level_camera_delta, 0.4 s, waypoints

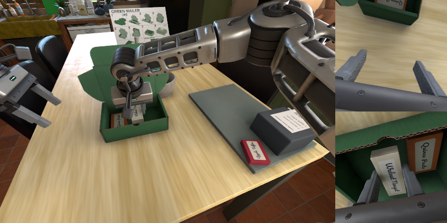R -111 336 372, -8 95 29, -96 0 -27, 38. L -333 268 298, 41 91 11, 26 0 -96, 85. Base. Head -15 42. Camera 398, 0 67 74, 100 0 0

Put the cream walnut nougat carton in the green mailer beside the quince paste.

R499540504500500500499 L500500500 B500500500
